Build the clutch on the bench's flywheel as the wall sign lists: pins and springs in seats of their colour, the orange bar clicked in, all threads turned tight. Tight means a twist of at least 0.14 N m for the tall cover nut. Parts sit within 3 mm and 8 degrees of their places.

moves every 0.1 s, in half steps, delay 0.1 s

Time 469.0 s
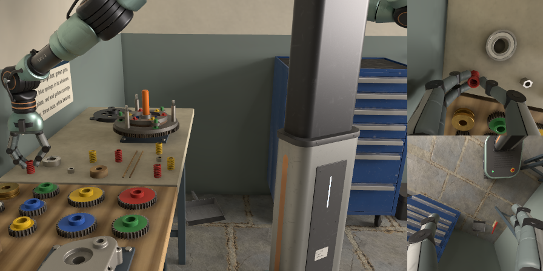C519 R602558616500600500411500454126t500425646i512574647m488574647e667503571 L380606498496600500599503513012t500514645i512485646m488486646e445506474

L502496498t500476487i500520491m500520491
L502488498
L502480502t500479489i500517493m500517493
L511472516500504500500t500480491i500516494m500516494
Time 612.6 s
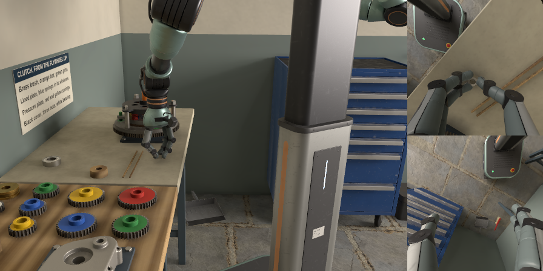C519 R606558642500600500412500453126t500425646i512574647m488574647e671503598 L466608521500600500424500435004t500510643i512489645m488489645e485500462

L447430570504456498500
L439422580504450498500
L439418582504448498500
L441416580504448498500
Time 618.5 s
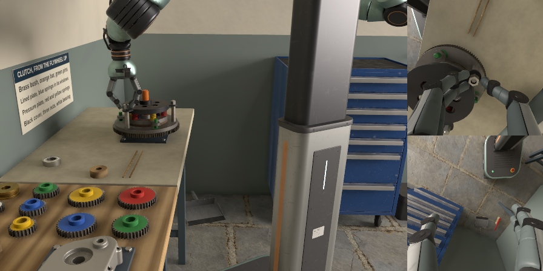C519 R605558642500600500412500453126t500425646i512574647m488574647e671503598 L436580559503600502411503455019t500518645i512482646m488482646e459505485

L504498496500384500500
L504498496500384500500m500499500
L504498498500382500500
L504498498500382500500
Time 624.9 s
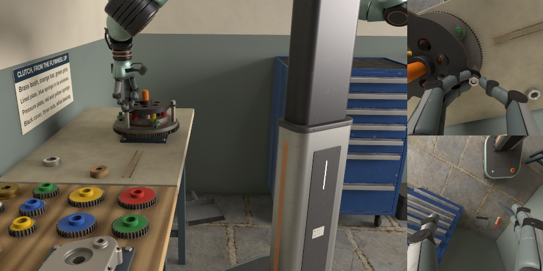C519 R605558642500600500412500453126t500425646i512574647m488574647e671503598 L436580559501600503473503404012t500515643i512485645m488486645e459504483

L504498500500384500500
L504498500500382500500
L504500500500382500500
L504500502500384500500
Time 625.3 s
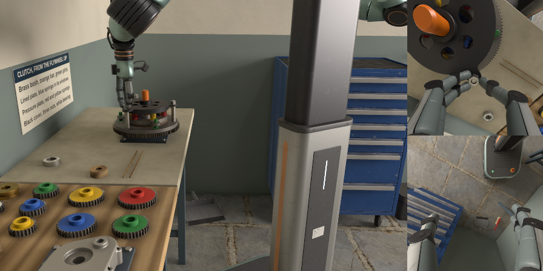C519 R605558642500600500412500453126t500425646i512574647m488574647e671503598 L437580559498600502554503416013t500515643i512485645m488485645e460505483

L504498502500380500500
L502498502500378500500
L502498502500376500500
L502498502500376500500m500503499
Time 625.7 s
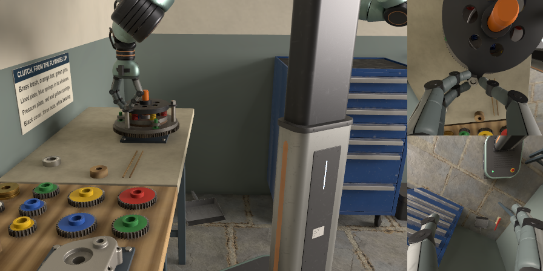C519 R605558642500600500412500453126t500425646i512574647m488574647e671503598 L437580560497600500599503484013t500515643i512485645m488484645e462508485

L500498502500378502500
L500498502500386502500t500500502i500497501m500497501
L500498500500410500500t500503502i500499501m500499501
L500500500500440500500t500485494i500512496m500513496
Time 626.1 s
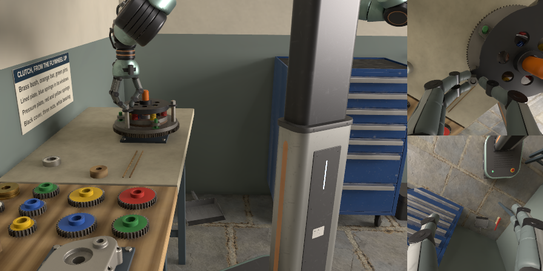C519 R605558642500600500412500453126t500425646i512574647m488574647e671503598 L437580560498600498575503566013t500515644i512484645m488485645e463510487

L500500498500470500500t500469481i500527488m500527487
L502498500500496500500t500464474i500531483m500532482
L500496498500526500500t500471481i500525487m500523488
L502496498500554500500t500475485i500522490m500519491
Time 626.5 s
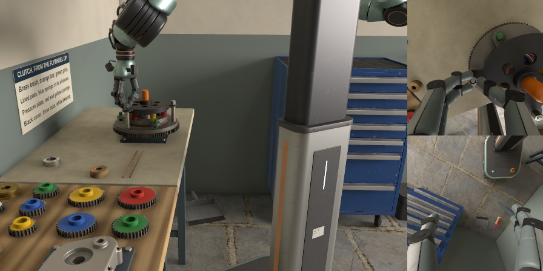C519 R605558642500600500412500453126t500425646i512574647m488574647e671503598 L437580560499600497555503583004t500510642i512488645m488490644e463511487

L502496496502588500500
L502496496502610500500t500473483i500524488m500521489
L502498496502622500500t500476486i500521490m500519491
L500498496500622500500t500473483i500524488m500521490
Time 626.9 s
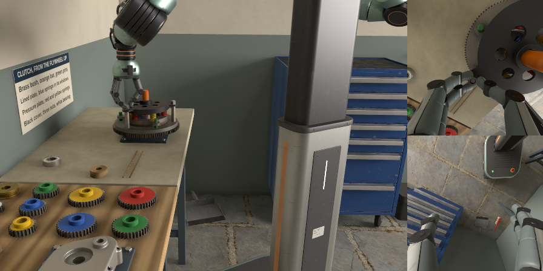C519 R605558642500600500412500453126t500425646i512574647m488574647e671503598 L437580560497600498591503540004t500510642i512488645m488490644e463510486

L500498496500622500500t500470479i500527485m500524487
L500498498500622500500t500466476i500530483m500527485
L498498498500620498500
L498496498500618498500
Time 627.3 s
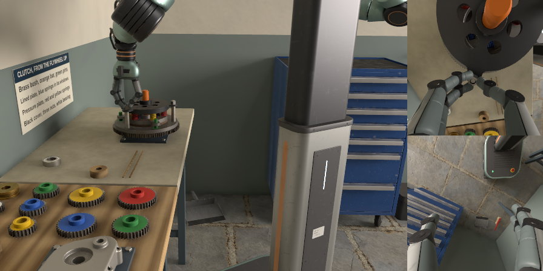C519 R605558642500600500412500453126t500425646i512574647m488574647e671503598 L437581559497600501590503456004t500510642i512489645m488490644e462507484

L498496498500618500500i500529483
L498498500500618500500
L498498500500618500500t500467477i500529484m500526486
L498496500500618500500
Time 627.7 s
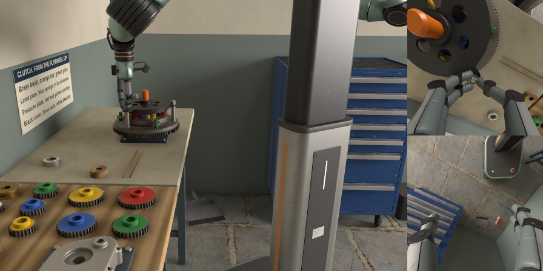C519 R605558642500600500412500453126t500425646i512574647m488574647e671503598 L437581559499600503527503404003t500510643i512489645m488490645e459505482

L500496502498616500500
L500498502498618500500t500468478i500528484m500525486
L500498502498616500500
L500498502498616500500t500469479i500527485m500524487
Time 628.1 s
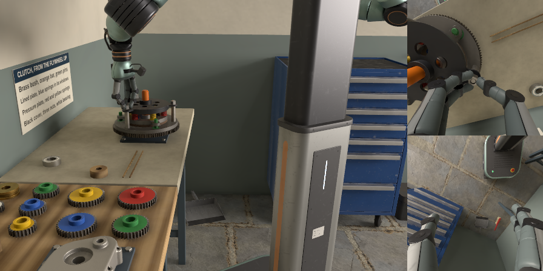C519 R605558642500600500412500453126t500425646i512574647m488574647e671503598 L436581559501600503446503416003t500510643i512489645m488490645e458504483

L502498504500616500500
L502498504500616500500
L502498502500616500500
L504498502500616502500
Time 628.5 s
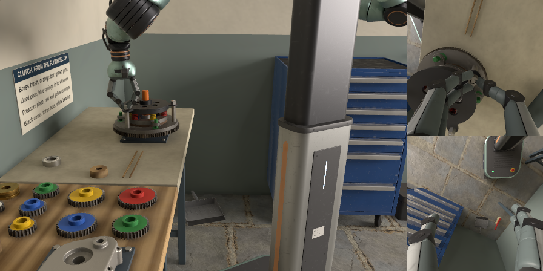C519 R605558642500600500412500453126t500425646i512574647m488574647e671503598 L436581559504600501401504484003t500510643i512489645m488490645e459506485

L504498502500616502500
L504498502500618502500
L504498500500606500500t500482491i500516493m500514494
L504498500500582502500t500498499i500502499m500501499
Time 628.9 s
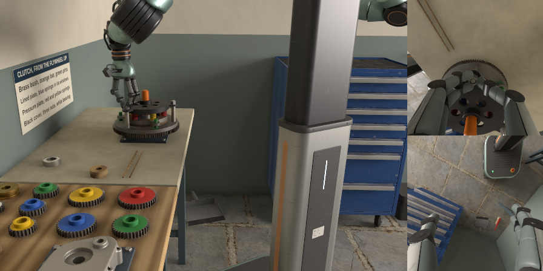C519 R605558643500600500412500453126t500425646i512574647m488574647e671503598 L436581560503600498422504562003t500510643i512489645m488490645e461509487

L504498500502554502500t500501500i500499500m500499500
L502498498502526500500t500502500i500498500m500498500
Lt500503500i500498500m500497500
hold
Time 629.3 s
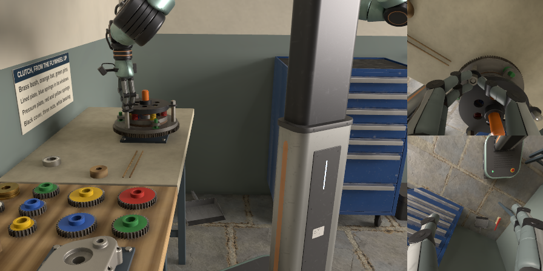C519 R605558642500600500412500453126t500425646i512574647m488574647e671503598 L436581560502600498454503589008t500513643i512486646m488489645e462510488

Li500499500
L500498498500490500500t500499500
L500496498500468500500m500499500
L500496498500440500500i500500499
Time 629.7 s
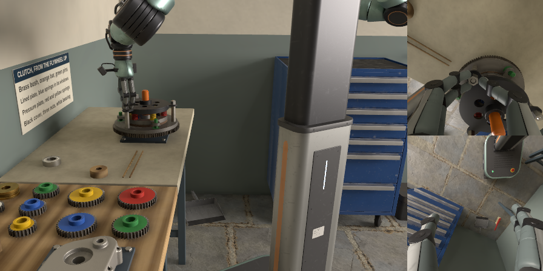C519 R605558643500600500412500453126t500425646i512574647m488574647e671503598 L436581560502600498453503588012t500515643i512484646m488486645e461510488

L500498496500412500500
L500498496500394500500i500500499
L500498496500384500500
L500498494500382500500t500499499m500501500
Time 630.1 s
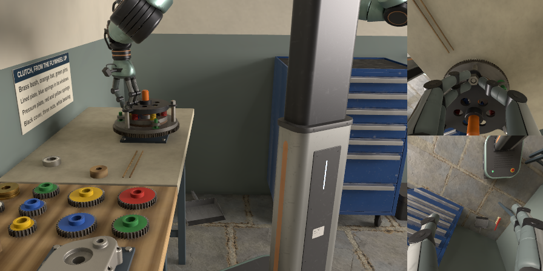C519 R605558642500600500412500453126t500425646i512574647m488574647e671503598 L436580560503600499413503549012t500514644i512484645m488485645e460508487

L502498494500382500500
L502498494500382500500m500501500
L502498496500382500500i500500501
L504498496500380500500
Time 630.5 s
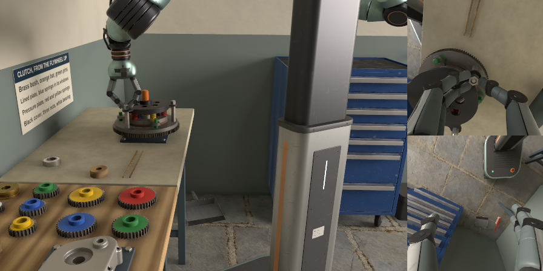C519 R605558642500600500412500453126t500425646i512574647m488574647e671503598 L436580559503600501405503468012t500514643i512484645m488486645e459506485

L506498496500382500500
L506498496500384500500t500499499
L504498498500382500500
L504498498500382500500m500501499
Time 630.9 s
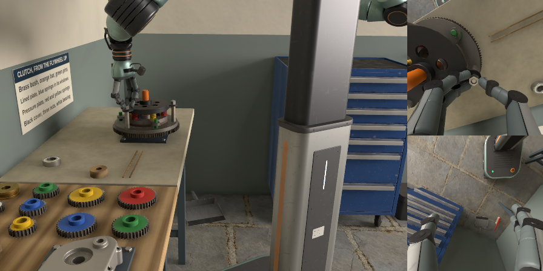C519 R605558642500600500412500453126t500425646i512574647m488574647e671503598 L436580559501600503461503408012t500514643i512484646m488485645e459504483

L504498500500384500500
L506498500500382500500
L504500500500384500500t500498500m500501500
L504500500500382500500
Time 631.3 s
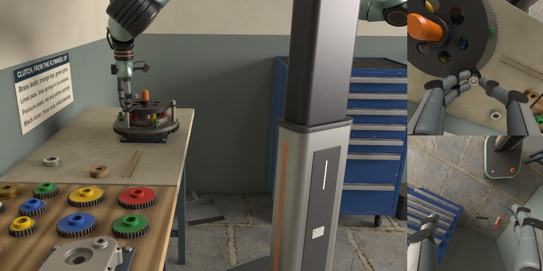C519 R605558642500600500412500453126t500425646i512574647m488574647e671503598 L437580559499600502542503409013t500514642i512484646m488485645e460505483

L504498502500380500500t500499500
L502498502500380502500
L502498504500376502500
L500498504500378500500m500502499
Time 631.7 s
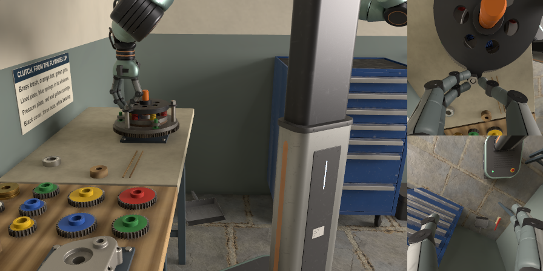C519 R605558642500600500412500453126t500425646i512574647m488574647e671503598 L437580559497600500596503472012t500514643i512484646m488485645e462508484

L500498502500380500500
L500500502500376500500t500503502i500499501m500498501
L500500502500394500500t500506503i500503501
L500498500500418500500m500497501
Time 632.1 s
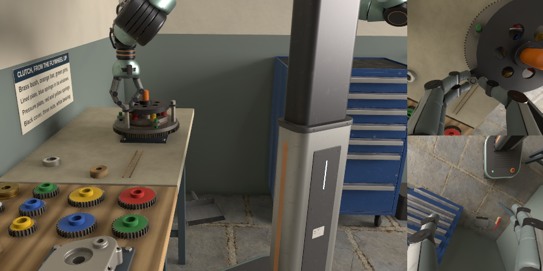C519 R605558642500600500412500453126t500425646i512574647m488574647e671503598 L437580560498600498583503556013t500514643i512484646m488485645e463510487

L500498498500452502500i500505500
L500498498500480502500t500483493i500512495m500513495
L502498498500510500500t500467481i500523487m500526488
L504498498502534500500t500462473i500530481m500532483
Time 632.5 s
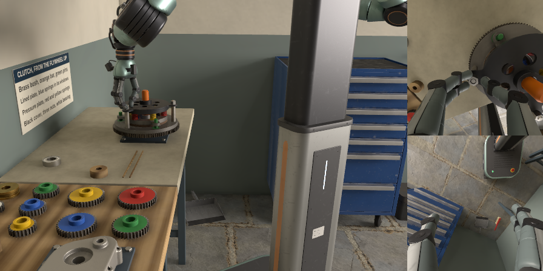C519 R605558642500600500412500453126t500425646i512574647m488574647e671503598 L437580560498600497555504584012t500515644i512488646m488485646e463511487

L504496498502566500500t500469478i500527484m500525487
L504496496500598500500t500473483i500524487m500522489
L502496496500616500500t500477487i500521489m500519491
L502496496500624500500
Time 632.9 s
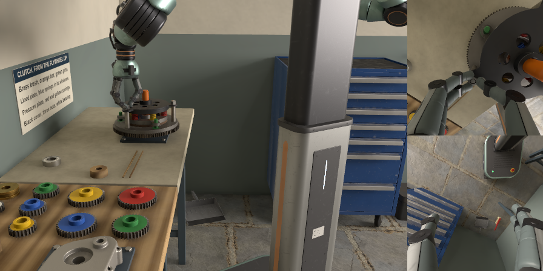C519 R605558643500600500412500453126t500425646i512574647m488574647e671503598 L437580560497600498585503553004t500510642i512490645m488489644e463510486

L502496496500624500500t500473484i500524487m500523489
L500496496500624500500t500469480i500527485m500525487
L500496496500620498500t500466476i500530482m500528484
L498496496500618498500
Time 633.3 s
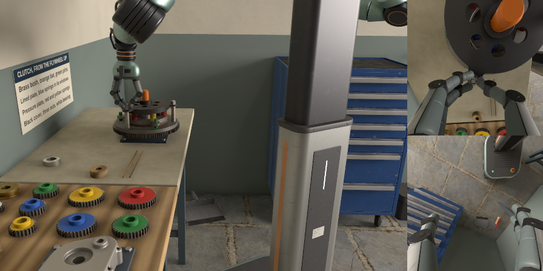C519 R605558642500600500412500453126t500425646i512574647m488574647e671503598 L437581559497600501595503467004t500510642i512490645m488489644e462508484

L498498498500616500500m500529484
L498498498500616500500
L498496498500618500500
L498498500500614500500
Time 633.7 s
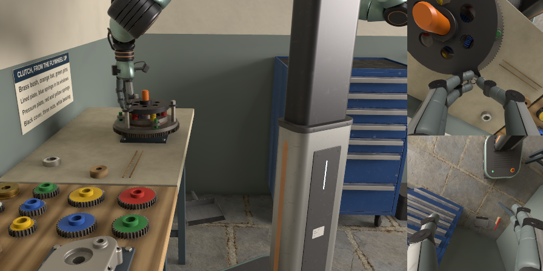C519 R605558642500600500412500453126t500425646i512574647m488574647e671503598 L437581559498600503538503407003t500510642i512490645m488489645e460505483

L498498500500618500500t500468477m500528484
L498496502498616500500t500468478i500529483m500527485
L498498502498616500500
L498498502500618500500
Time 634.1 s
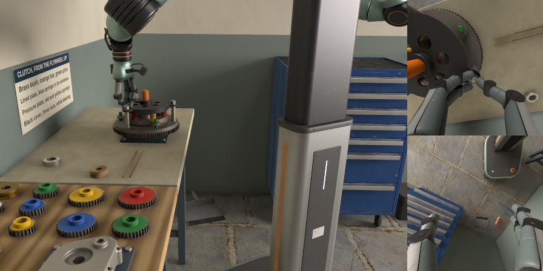C519 R605558642500600500412500453126t500425646i512574647m488574647e671503598 L436581559501600503458503409003t500510642i512490645m488489645e459504483

L500498504500618500500
L500498504498618500500
L502498504500616502500t500469479i500528483m500526485
L502498504500616502500
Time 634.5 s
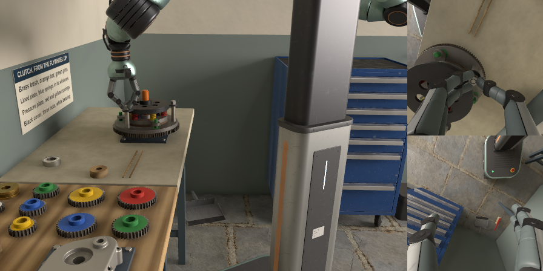C519 R605558642500600500412500453126t500425646i512574647m488574647e671503598 L436581559503600501404503471003t500510642i512490645m488489645e459506485

L504498504500618502500
L504498504500618500500
L504498502500616500500t500473483i500525486m500523488
L504498502500598500500t500488494i500511495m500510496
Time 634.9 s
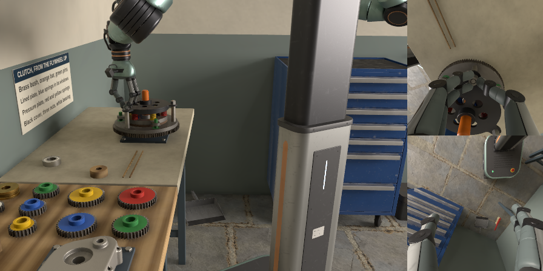C519 R605558642500600500412500453126t500425646i512574647m488574647e671503598 L436581560503600498414503552003t500510642i512490645m488489645e460509487

L504498500500572502500t500501500i500499500m500499500
L504498500502542502500t500502500i500498500m500498500
Lt500503500i500498500m500497500
L502498498500502500500i500498500
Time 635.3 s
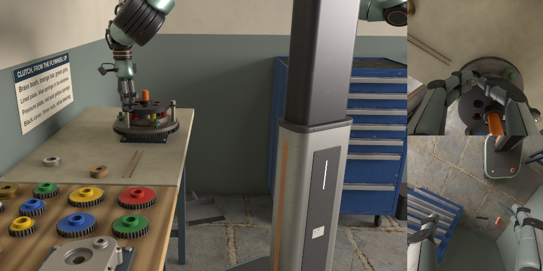C519 R605558642500600500412500453126t500425646i512574647m488574647e671503598 L436581560501600497454503589008t500513643i512487646m488488645e462510488

Lm500498500
Li500500499
L500498498500482500500t500499500m500499500
L500496498500460500500
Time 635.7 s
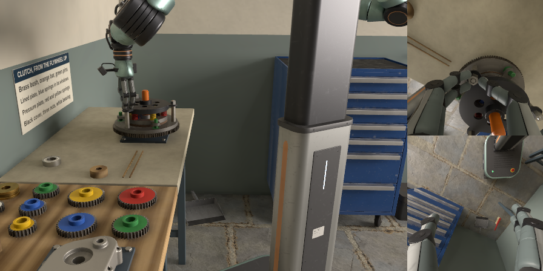C519 R605558642500600500412500453126t500425646i512574647m488574647e671503598 L436581560501600497454503589012t500514643i512485646m488485645e462510488

L500496496500428500500
L500498496500400500500
L500498496500386500500
L500498496500386500500
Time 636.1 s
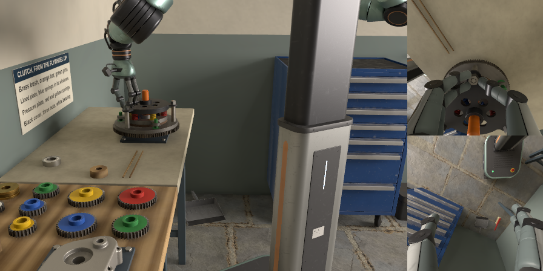C519 R605558642500600500412500453126t500425646i512574647m488574647e671503598 L436580560503600499413503550012t500514643i512485645m488485645e460509487

L502498494500384500500
L502498496500382500500m500501500
L502498494500382500500t500499499
L502498496500382500500i500501500
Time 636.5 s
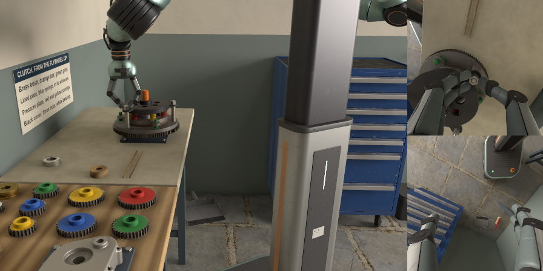C519 R605558642500600500412500453126t500425646i512574647m488574647e671503598 L436580559503600501405503469012t500514643i512485645m488485645e459506485

L504498496500382500500
L506498498500382500500
L506498498500382500500
L504498498500384500500
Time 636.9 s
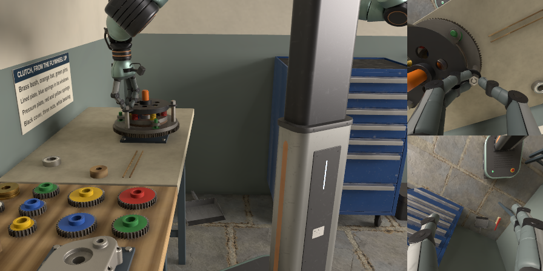C519 R605558642500600500412500453126t500425646i512574647m488574647e671503598 L436580559501600502460503409011t500514642i512486645m488485645e459504483

L504498498500384502500
L504500500500384502500
L504500500500382500500
L504500500500384500500t500498500
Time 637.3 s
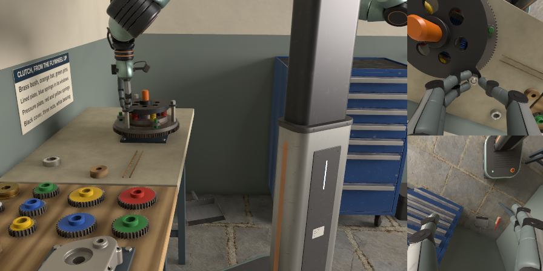C519 R605558642500600500412500453126t500425646i512574647m488574647e671503598 L437580559498600502540503409011t500514642i512486645m488485645e460505483

L504498502500382500500
L502498502500380500500t500499500
L502498502500378500500
L502500502500378500500
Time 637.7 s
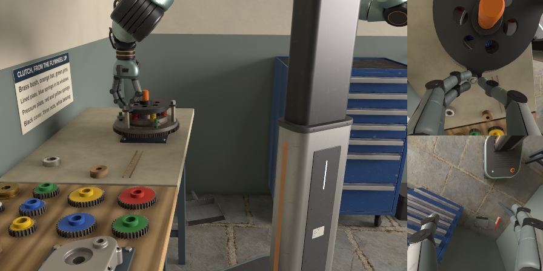C519 R605558642500600500412500453126t500425646i512574647m488574647e671503598 L437580559497600500595503470011t500514643i512486645m488485645e461507484

L500500502500376502500m500501499
L500500502500376502500t500501500
L500500500500382500500t500506503i500501501m500501501
L500500500500402500500t500498500i500503499m500503500
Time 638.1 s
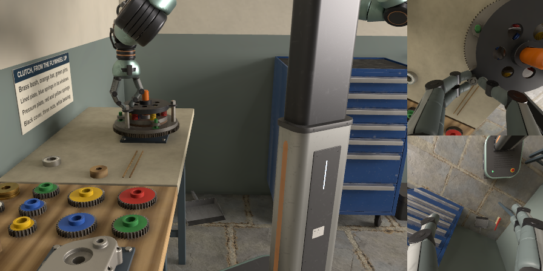C519 R605558643500600500412500453126t500425646i512574647m488574647e671503598 L437580560498600498584503554012t500514643i512486645m488484645e463510486

L500498500500432500500t500480491i500517493m500516494
L500498500500464500500t500465478i500527485m500528486
L502498498502490500500t500468478i500527485m500528485
L502496498502520502500t500471481i500526486m500524488
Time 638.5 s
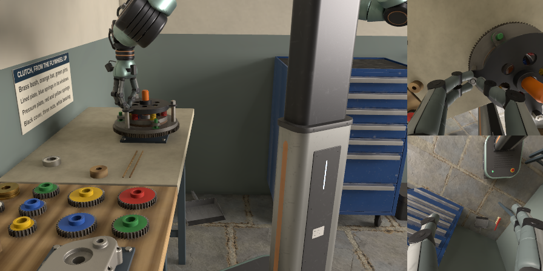C519 R605558642500600500412500453126t500425646i512574647m488574647e671503598 L437581560499600497554503584004t500510642i512489645m488489644e463511488

L502498496500548500500t500478488i500523489m500521490
L502500496498582500500t500483491i500521490
L502500496500608500500t500482490i500522489
L502502494500620500500t500481489
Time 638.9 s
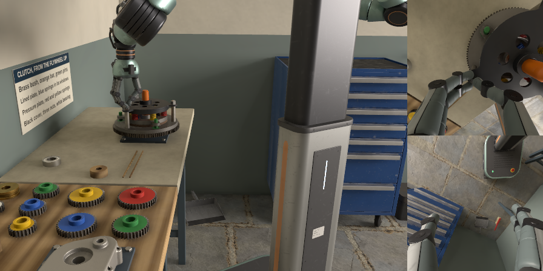C519 R605558642500600500412500453126t500425646i512574647m488574647e671503598 L437580560498600498584503554000t500505640i512490645m488489645e463510487

L502502494500622500500t500480488i500522488m500521489
L500502496500624502500t500480487i500523488m500522489
L500502496500622502500t500479486i500523487m500522488
L498502496500620500500i500524487m500523488
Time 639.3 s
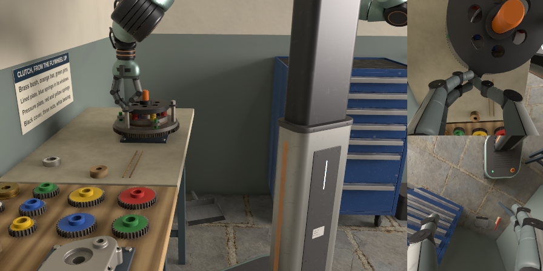C519 R605558642500600500412500453126t500425646i512574647m488574647e671503598 L437580559497600501596503471000t500505640i512490645m488489645e461508484

L498502496500620500500t500480488i500522488m500521489
L498502498500618500500t500481488
L498504498500620500500i500521489m500520490
L498504500500618500500t500482489
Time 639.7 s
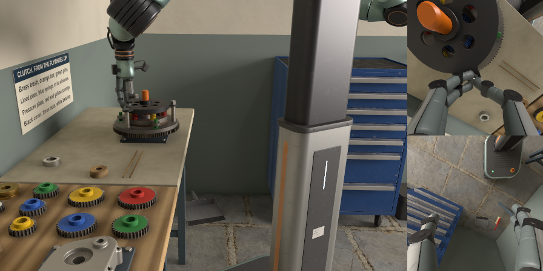C519 R605558642500600500412500453126t500425646i512574647m488574647e671503598 L437580559499600502541503409000t500505640i512490645m488489645e460505483

L498504500500618500500m500519490
L498504502500620500500
L498504502502618500500
L498504502502618500500
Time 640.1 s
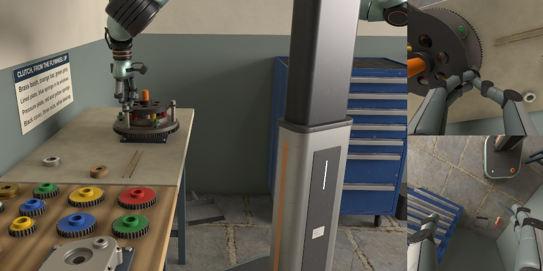C519 R605558642500600500412500453126t500425646i512574647m488574647e671503598 L436580559501600502460502408000t500505640i512490645m488489645e459505483

L500504502502620500500
L500504504500616500500
L500504504500620498500
L502504504500618498500
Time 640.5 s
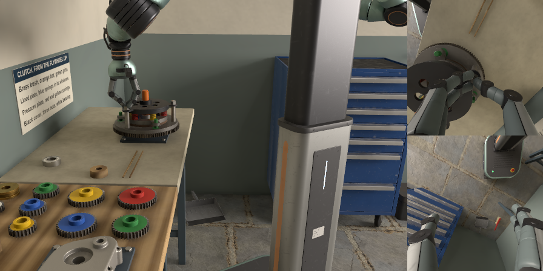C519 R605558642500600500412500453126t500425646i512574647m488574647e671503598 L436580559502600501405502468000t500505640i512490645m488489645e459506485

L502504504500618500500
L504504504500620500500
L504504502500616498500
L504504502500610498500t500484490i500519490m500518491
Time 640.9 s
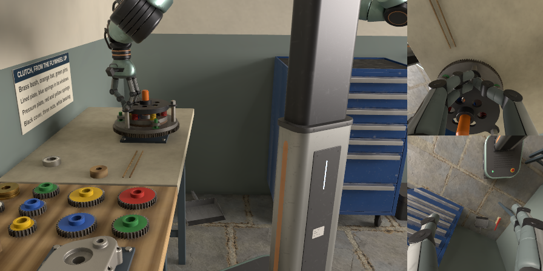C519 R605558642500600500412500453126t500425646i512574647m488574647e671503598 L436580560502600498413503549000t500505640i512490645m488489645e460508487

L504504502500590498500t500492496i500511494m500510495
L504502500500556498500t500507503i500498499m500498500
L502502498502510500500t500515505i500491501m500492501
L502502498502464500500t500517506i500490502m500490502
